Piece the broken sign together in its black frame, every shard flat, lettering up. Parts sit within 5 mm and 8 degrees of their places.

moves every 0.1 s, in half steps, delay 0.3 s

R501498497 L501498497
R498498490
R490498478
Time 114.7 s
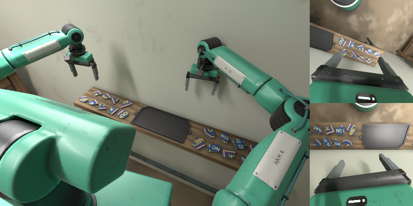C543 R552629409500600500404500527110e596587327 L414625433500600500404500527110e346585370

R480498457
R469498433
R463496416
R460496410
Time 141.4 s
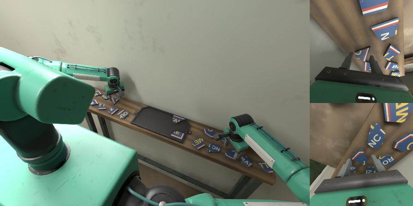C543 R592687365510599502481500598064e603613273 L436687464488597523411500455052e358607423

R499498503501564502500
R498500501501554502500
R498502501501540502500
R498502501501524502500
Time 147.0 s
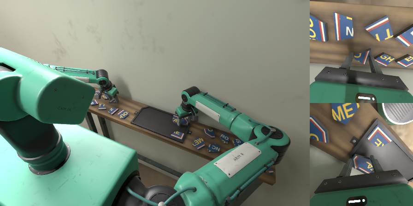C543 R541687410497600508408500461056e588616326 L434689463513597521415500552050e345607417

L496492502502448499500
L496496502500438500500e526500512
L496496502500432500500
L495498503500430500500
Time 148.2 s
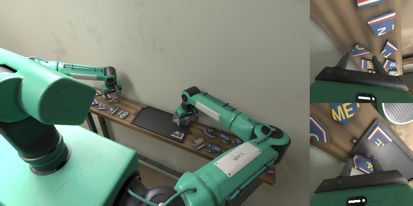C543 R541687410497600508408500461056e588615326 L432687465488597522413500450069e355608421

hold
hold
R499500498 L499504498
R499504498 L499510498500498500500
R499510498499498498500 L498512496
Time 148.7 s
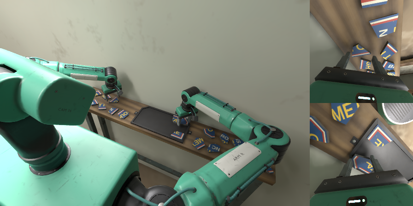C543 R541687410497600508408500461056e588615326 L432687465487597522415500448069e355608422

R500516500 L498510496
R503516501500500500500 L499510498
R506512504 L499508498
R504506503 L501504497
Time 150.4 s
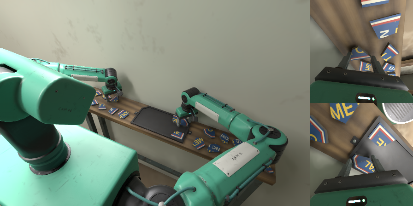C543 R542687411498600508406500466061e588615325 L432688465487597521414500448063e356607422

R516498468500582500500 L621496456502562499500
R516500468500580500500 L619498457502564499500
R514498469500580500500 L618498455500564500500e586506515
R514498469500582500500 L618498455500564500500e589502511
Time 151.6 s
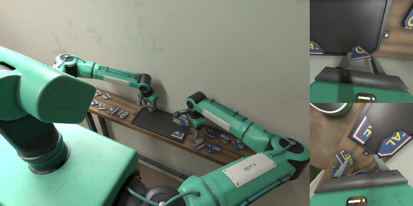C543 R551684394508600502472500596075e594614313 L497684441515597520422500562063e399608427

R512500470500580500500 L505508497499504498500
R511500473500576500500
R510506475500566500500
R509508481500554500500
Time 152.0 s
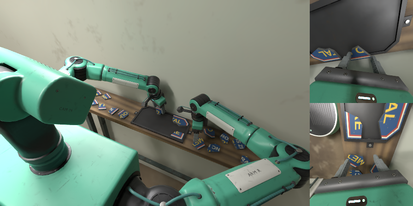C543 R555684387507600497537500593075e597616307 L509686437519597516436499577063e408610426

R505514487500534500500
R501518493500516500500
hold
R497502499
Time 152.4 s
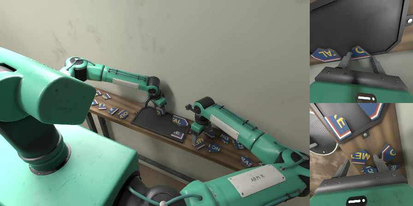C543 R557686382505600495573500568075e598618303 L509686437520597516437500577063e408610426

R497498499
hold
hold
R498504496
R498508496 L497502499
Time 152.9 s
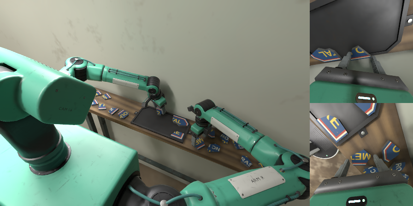C543 R557688382505600495576500565075e598619303 L509686437520597516437500577063e408610426

R496512497e497502508 L497510499503500501500
R497512499500502500500e497502508 L497516499
R497508499e497502508 L500516500500500500500
R497506499 L501512502
R497504499 L500506500
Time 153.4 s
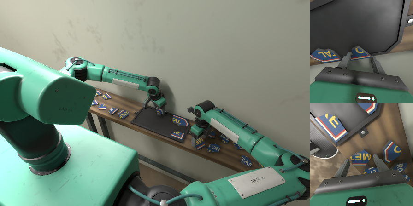C543 R557691382505600494576500565075e598619303 L509688437519597517437499577063e408611426

R497502499500500500489 L497500499500500500510
L497500499500500500505
hold
hold
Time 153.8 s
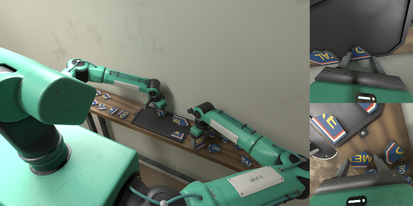C543 R557692382504600494577500564075e597619303 L509690438519597516437499577063e409613426

R499494498500500500494 L497496499
R497480499500498500500 L493482499
R495464503500494500500 L482468500500498500500
R483460515500478500500 L449466500497494504500
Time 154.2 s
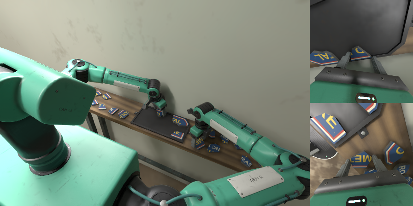C543 R557692382504600494577500564069e597619303 L509690438519597516437499577068e409613426

R470466530502456499500 L411472500494490507481e432476510
R457478545501436497500 L382482503493488508500
R450488552501426497500 L370494501491486509500
R446496554500422500500 L366500501491486509500
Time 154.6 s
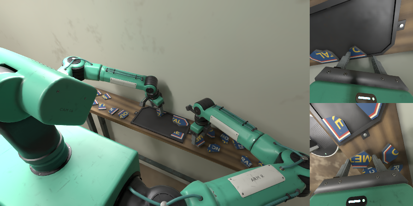C543 R555686385505600495565500576069e597617307 L499685438516598515434499575059e400609427

R449496555500420500500e469496565 L368498502491486509500e399488492
R448496553500420500500e468494564 L369498500489486510500e399484488
R448496553502420499500e466496560 L369498500489486510500e403492482
R448498553500420500500e465500556 L370498501491486509500e400498474
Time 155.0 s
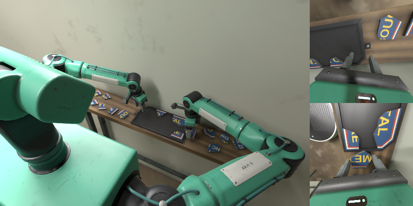C543 R544685396508600499514500599069e591616319 L472684438509599511427500568049e377606427

R448498553500420500500e462498555 L377500501491488509500e409502470
R450498552500420500500 L396506500492490506500e423504472
R450498552502420499500 L420512500494492505500e448506478
R451498552502420499500 L453518498495494504500
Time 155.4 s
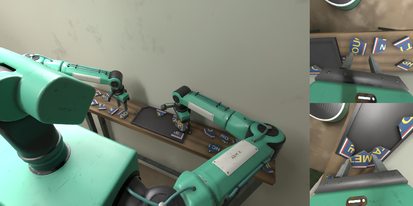C543 R533684408507600503457500590069e584615331 L446684438503600504420500560049e355605422

R454498548500424500500 L479518499
R460500543500434500500e461502540 L495510498
R469504532501448502500e470504530
R478506519501466502500e477506522 L501498497
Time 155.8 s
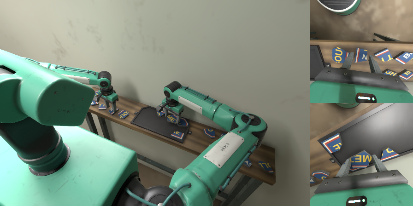C543 R522684419505600506415501552069e576616341 L434688439500600501418500557049e347606418

R489510510502482499500e486508513
hold
R501500497500498500500
hold
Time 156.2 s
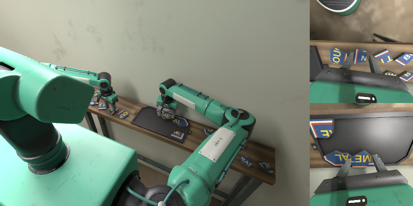C543 R517686425503600508404500527069e571617346 L434688439500600501418500557049e347606418

R501498497
hold
hold
R503498496 L503498496
hold
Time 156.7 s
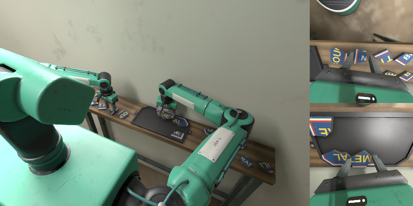C543 R517687425503600508403501526069e571617346 L434688439500600501418500557049e347606418

hold
hold
R501500497 L501504497
R501502497 L503510496
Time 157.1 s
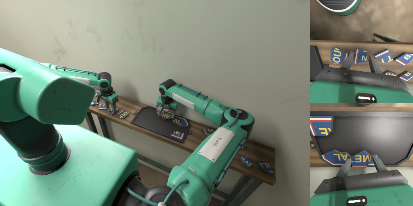C543 R518687425503600507403501526069e571617346 L434688439500600501418500557049e347606418

R501510497 L501512497
R501516497 L501510497
R502512499 L501508497
R504504503 L501508497
R504500503
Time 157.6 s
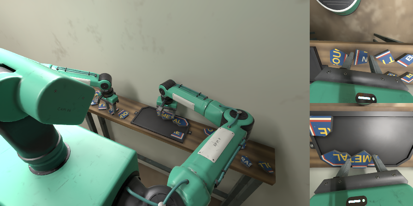C543 R518689425503600507403501526069e571618346 L434691439500600500418500557049e348607419

R502498499500502500510 L501502497500500500489
R501498497500502500505
hold
hold
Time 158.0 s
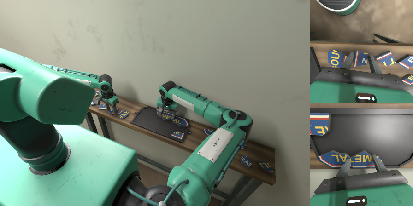C543 R518690425503600507403501526069e571619346 L434692439500600501418500557049e348608419

R501496497 L501496497
R505484496 L501482497500500500494
R515472491 L505466497
R547470473500504500500 L528460489
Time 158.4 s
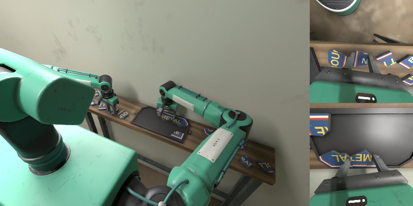C543 R518690425503600507404501527074e571619346 L434692439500600500418500557041e348608419

R580476458500506500478e550486448 L557464475500498500500
R602486450501508502500e558486435 L591476464501496502500
R610494446501510502500e557490429 L613488458501494502500
R611498444500510500500e556498421 L620498455500494500500
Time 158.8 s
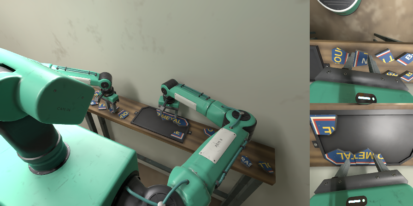C543 R525685422503600507404501529074e577616340 L438687437500600500418500557041e352606420

R608498443500510500500e549498422 L618498455
R608498443500510500500e543500422 L617498454501496497500
R610498442500508500500e539500422 L617498454501494497500
R611498444500508500500e533498425 L618498455502494499500
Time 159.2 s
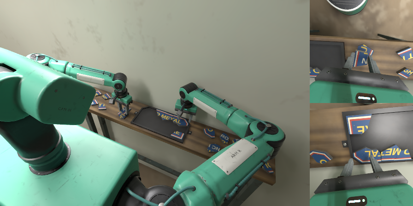C543 R548684412503600508406500535052e590614323 L461685429499600500415499553041e375605427

R610498446500510500500e529498425 L620498455500494500500
R604498449500510500500e521498437 L618496455
R598502450500508500500e517498446 L616498456501496497500
R580506458499506498500 L616498456501496497500
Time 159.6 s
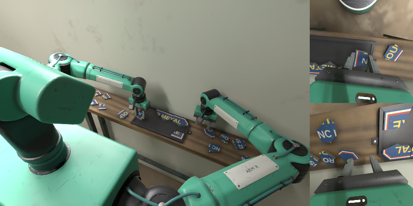C543 R571684400503600508409499541052e597613305 L486685420499600501413499550041e400607427

R561510469499506498500 L616496456499494498500e617514463
R534516482 L613498458e614512455
R514516491e500508500 L607500461501496497500e609512449
R501508497 L591500464501496497500
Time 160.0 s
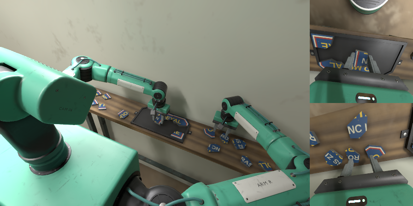C543 R590685391503600507411499546052e600613295 L512685411500600500412500547041e425609421

R497500499 L571502473
L542506485502498499500
L519510493
L505506497
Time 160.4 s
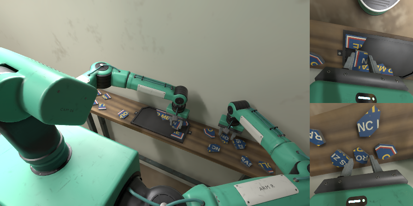C543 R594688389503600507412500547052e600614294 L532685403500600500410500545041e441611414

hold
R497496499
hold
hold
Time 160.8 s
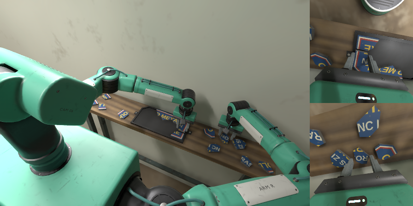C543 R594689389503600507412500547052e600614294 L538687401500600501410500544041e447613410

hold
R496496500 L496498500
L494498501
hold
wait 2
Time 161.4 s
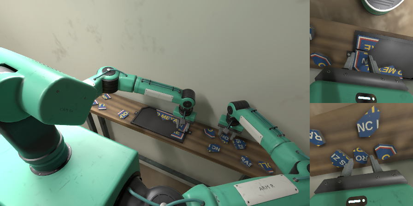C543 R594688389503600507412500547052e600614294 L538687401500600501410500544041e447613410

R496502500 L496498497500498500500
R496508500 L496502497500496500500
R496512500 L497510499
R497512499 L497516499
R497510499 L499516498
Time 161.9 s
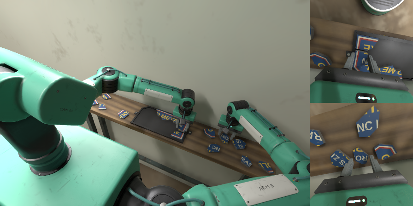C543 R593689389503600507412500547052e600615294 L538687401500600501410500543041e447613410

R497506499 L501512497
L499506498
R497500499500500500490 L497500499500500500510
L497498499500500500505
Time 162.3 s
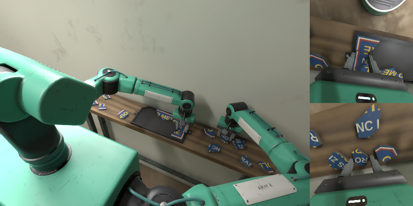C543 R593692390503600507412500547052e600616295 L538691401500600500409500542041e448616409

hold
hold
R497494499 L497496499
R497482499500500500494 L496482500
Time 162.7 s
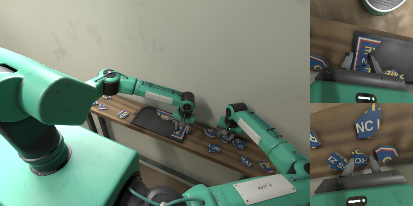C543 R593692390503600507412500547046e600616295 L538691401500600500409500542051e448616409

R493466499 L486466504500504500500
R469460506500498500500 L455462517500516500500e462474527
R441464515499494498500 L420468533500528500509e428474545
R409476527499490498500 L393480546499538498500e404482554
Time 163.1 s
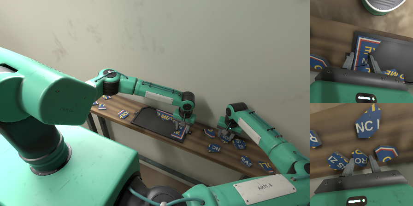C543 R593690390503600507412500547046e600615294 L538689401500600500409499542046e447614410

R387488533500488500500 L381492552500544500500e394484552
R378496533500488500500 L376498552500544500500e389490546
R378498531500486500500 L377498549498546501500e388492535
R378496531500486500500 L377498549499546503500
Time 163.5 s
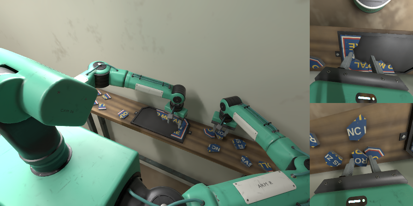C543 R582684393504600507410500543046e599613299 L524684407500600501419500558055e433610418

R376498532500488500500e465504581 L376498552501546502500
R381498534500488500500e463500577 L378498551500544500500
R387498531501488502500e460506574 L378498551500544500500
R404500525501490502500e462506564 L380500550501544502500
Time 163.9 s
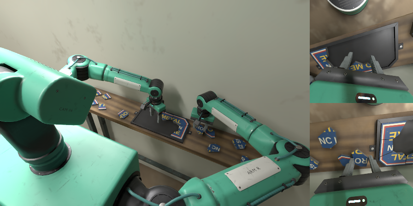C543 R554684400503600507406501533046e593614316 L496684420500600501446499584055e402607427

R425504520500492500500 L378498551501546502500
R455506512 L380498550498546501500e391500485
R476508505500498500500 L378498551498546501500e395494479
R491506500 L380498550501546502500e401494473
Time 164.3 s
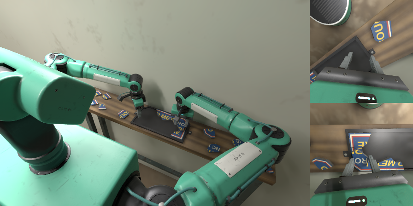C543 R532685407502600507403500526046e585615330 L470684431500600501476499597055e377606427

L381498547501546502500e406502469
L382498549500546500500e408504464
L380498550500546500500e416502462
Re500506500 L378500551501546502500e419502459
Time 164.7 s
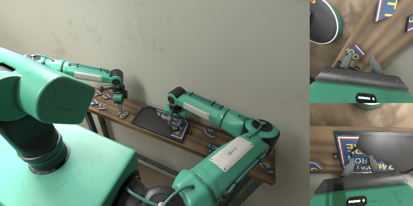C543 R527687408502600507403501524046e583615332 L444684442500600501509499600055e354605421

L380498550501544502500e427502457
L380498550500544500500e437508459
L381494552500546500500e444504460
L383498548501546502500e452506463
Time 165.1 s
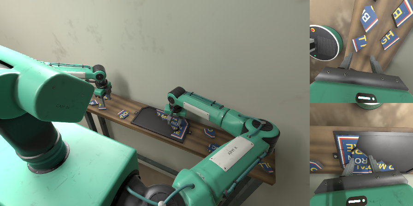C543 R527686408502600507403500524046e583615332 L422684451500600501538499593055e339605414

R501500497 L391500545501542502500e461506468
L406504540501536502500e474504477
L428510530500528500500e484502485
L457516516500518500500
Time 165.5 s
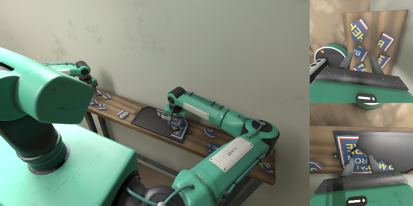C543 R527687408502600507403501524046e583616332 L393684463500600500568500573055e324607403

L481518507503508501500
L496512500
hold
L501496497500500500500
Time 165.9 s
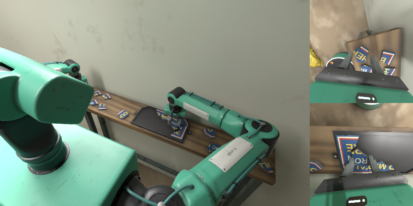C543 R527687408502600507403501524046e583616332 L380687469501600500580500560055e321608400

hold
hold
hold
hold
L503496496
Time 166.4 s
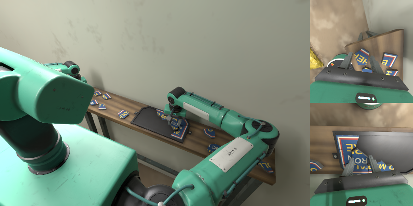C543 R527687408502600507403501524046e584616332 L380688469500600500580500560055e321608400

R503498496 L506496495
R505500496
hold
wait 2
L500504496
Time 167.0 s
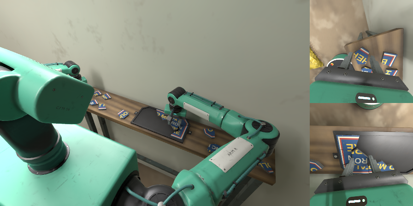C543 R528687408502600507403501524046e584616332 L380688469500600500580500560055e321608401

R500502496 L500510496
R500510496 L500512496502502499500
R501516497 L501510497
R505512496 L500508496500500500500
R506506495 L501504497
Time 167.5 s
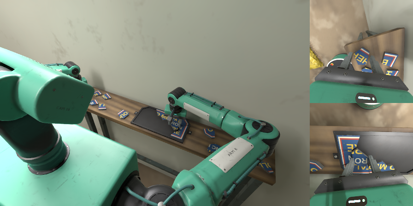C543 R527687408502600507403501524046e584616331 L380690469500600501580500560055e321608401

L501502497
R503498496501500502510 L501500497500500500490
R501498497501500502505
R501498497
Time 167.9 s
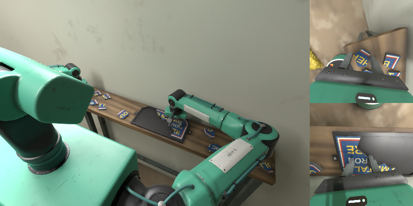C543 R528690407502600507403500524046e584617331 L380692468500600501581499559055e322609401

hold
R501496497 L501496497500500500494
R506484495500494500500 L501482497
R513470490500484500500 L506466495500498500500
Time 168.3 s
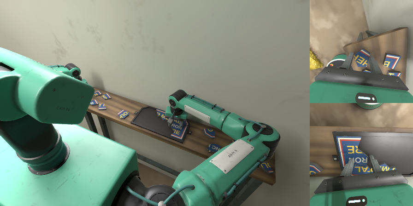C543 R528690407501600507403500525051e584618331 L380692468500600501581499559049e322609401

R530470475500464500500 L531458481500484500500
R547478460498444501500 L562462467500470500500
R561488451497430499500e534486444 L592476452501456502500e531490528
R565494450497424499500e532484441 L611488445500446500500e547490538
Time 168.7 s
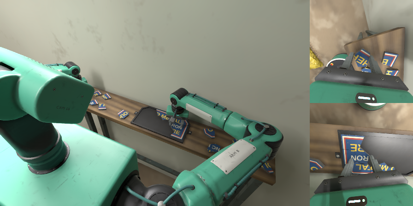C543 R531685405501600507401500511051e587615327 L382687467501600500578499563049e321608400

R564500448497422499500 L619496442500440500500e554494543
R564498448497422499500 L618498440500440500500e562496546
R564498448497422499500 L620498439500440500500e566498546
R564498448496422497500 L620496439499440498500e575496547
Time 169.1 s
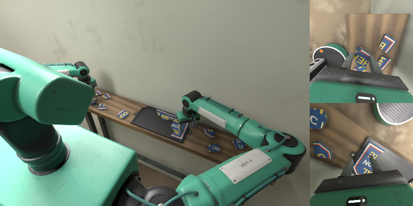C543 R544684395498600505408500460051e594613314 L404684457500600501550499587049e329606407

R564500448498422496500 L618498440499440498500
R562498449498424496500e516492444 L616496441500440500500
R561498451498424496500e513486448 L617496438500438500500
R557502453498428496500 L617498438499438498500
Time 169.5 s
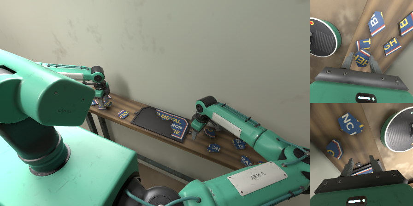C543 R558684385497600502445500417051e599612300 L429684445500600501509499600049e344605416

R549508459499438498500 L617500438499440498500
R537510467499450498500 L618498440500440500500
R522516481499470498500 L616498441502440499500
R510520489501486497500 L616498441501440497500e617508514
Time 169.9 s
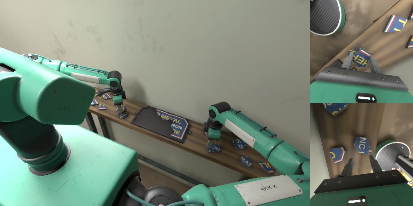C543 R570685375499600500493500400051e601611289 L454684432500600500465500594049e365605425

R503512496502494499500 L614498442499440498500e618508506
R499502498500498500500 L614496442499440498500e621506498
L613498440502440499500
L614498442502440499500
